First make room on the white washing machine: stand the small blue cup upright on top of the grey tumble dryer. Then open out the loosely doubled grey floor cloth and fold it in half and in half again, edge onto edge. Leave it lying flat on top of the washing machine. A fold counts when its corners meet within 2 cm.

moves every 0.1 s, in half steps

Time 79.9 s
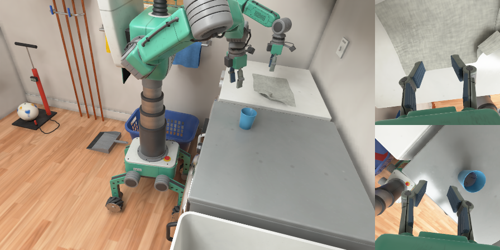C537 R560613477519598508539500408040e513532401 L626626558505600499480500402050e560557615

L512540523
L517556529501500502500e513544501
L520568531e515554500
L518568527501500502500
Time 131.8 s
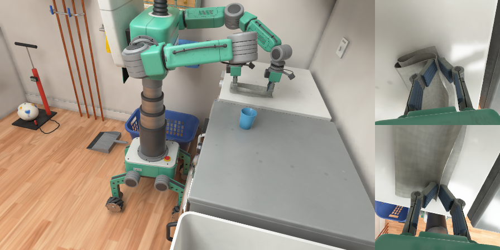C537 R574646529516599500485503401004e550567450 L618646521502600502484503401004e565570584

R501484502513494499500 L501474508512492497500
R502484504516494497500 L501476513516494497500
R502486504518496496500 L504480514519496498500
R503488503519498498500 L504484514519498498500
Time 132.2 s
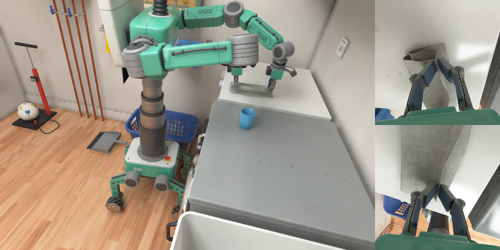C537 R574644530517598512488514402004e550567445 L619642524503599514488514402004e563567580

R502490504514498498500 L502488510514500498500
R501492502510500498500 L501492508510500498500
hold
hold
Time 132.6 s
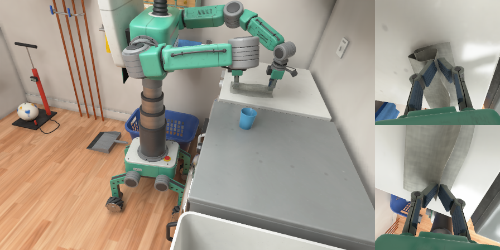C537 R575643531518597518488521403004e550567441 L619641525504598520488520403004e563566577

R498498501
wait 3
L497496503
hold
R497498503
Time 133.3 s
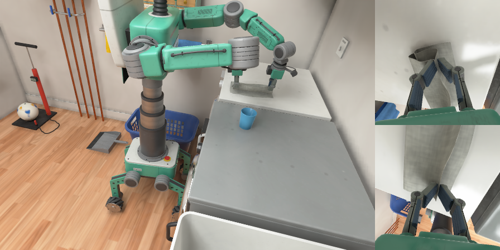C537 R575643531518597518488520403004e550567441 L619641526504598520488520403004e563566577

L496498502502500499500
hold
R499496498
hold
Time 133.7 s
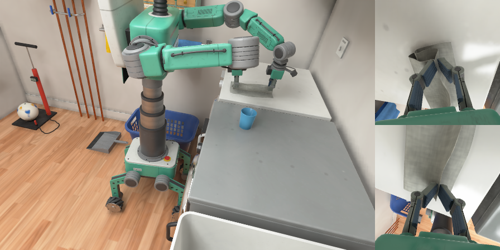C537 R575643531518597518488520403004e550567441 L619641526504598521488521403004e563566577

hold
R498500501502500499500 L498498501
L498502501
R497504499503500501500 L497506499502500499500
R497506499504500500500 L497510499504500500500
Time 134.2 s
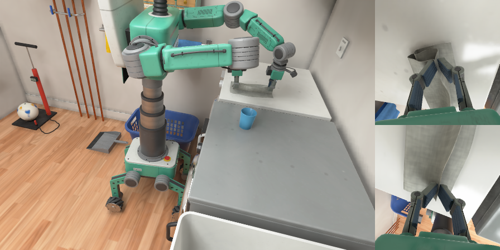C537 R575644531518597519488521403004e550568441 L619642526504598521488521403004e563567576

R497506499506500499500e502520490 L497510499506500499500
R497506499e502520490 L497512499
R497508499504500498500 L496512500504500498500
R497506499505500498500 L496512502504500498500
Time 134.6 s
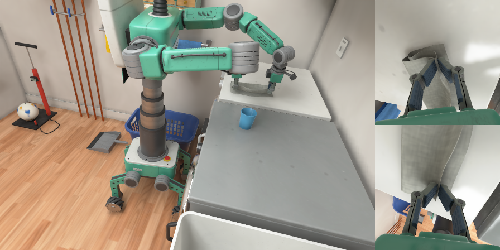C537 R575646531518596522488525404004e550571439 L619645525505597524488525404004e562569574

R497506499 L498510501504500498500
R497504499504500500500 L498506501504500500500
R498502501 L496504502
L496500502502500499500
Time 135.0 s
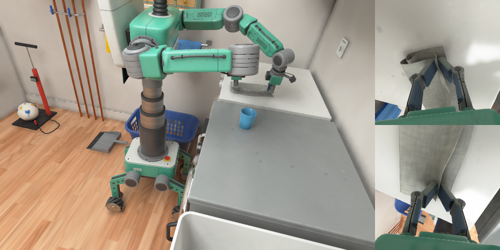C537 R575647530519595525488528405004e550572437 L619647525505596527488527404004e562571572

hold
hold
hold
L498498501
R498498501500500500514 L498498501500500500514
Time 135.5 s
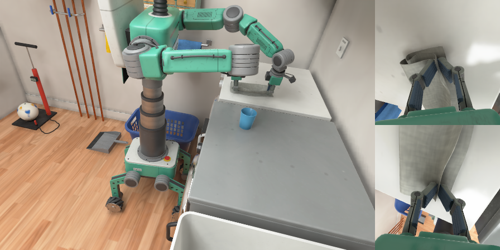C537 R575647531519595525488528405004e550572437 L619648525505596527488528405004e562570572

hold
hold
hold
hold
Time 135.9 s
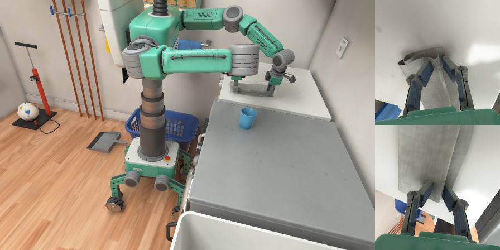C537 R575647531518595525488528405018e550572437 L619648525505596527488528405018e562571572

hold
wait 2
R497496499497500499500 L496496500498500501500
R497496497496500500512 L497494497496500500512
R496494495494500501500 L497494497494500501500
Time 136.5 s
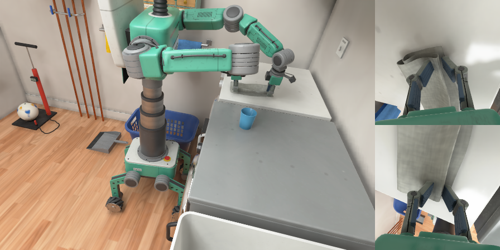C537 R575647530518595523488526404018e550571438 L619647525505597525488526404018e562570572

R497494493492500501524 L498492495491500500524
R498494490489500500500 L496492491489500500500
R498492490487500501536 L496490491487500501521
R496486491486500502500 L496488491486500502500
